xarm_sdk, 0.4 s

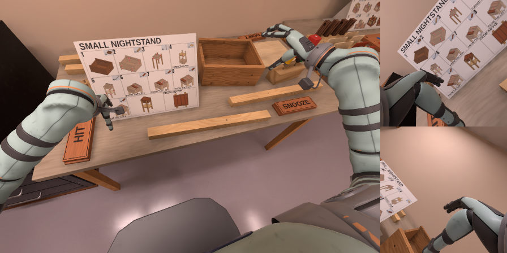R 500 -408 1030, 67 18 -72, 69 18 70, 81, tips 13 -10 103, 18 89 104, 3 90 105. L 523 110 859, -1 0 -100, -100 0 1, 81, tips 13 10 103, 18 -89 104, 3 -90 105. Base. Head -19 47. Camera 171 -27 1283, 47 -22 -85, -32 -95 7
right.set_servo_cartesian([500.3, -407.7, 1029.9, 135.8, -0.5, 104.9])
right.set_gripper_position(850)
right.move_thumb(12.6, -10.4, 103.3)
right.move_index(17.8, 89.0, 104.3)
right.move_middle(3.4, 89.7, 105.3)
left.set_servo_cartesian([522.9, 110.3, 858.7, 179.3, 0.2, -90.0])
left.set_gripper_position(850)
left.move_thumb(12.7, 10.3, 103.3)
left.move_index(17.8, -89.0, 104.3)
left.move_middle(3.4, -89.5, 105.3)
base.move(0.0, 0.0, 0.0)
head.move(-18.8, 47.5)

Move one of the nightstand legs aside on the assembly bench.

right.set_servo_cartesian([500.2, -407.6, 993.6, 135.8, -0.5, 104.9])
right.move_middle(3.4, 89.6, 105.3)
left.set_servo_cartesian([522.3, 110.6, 822.5, 179.2, 0.3, -90.0])
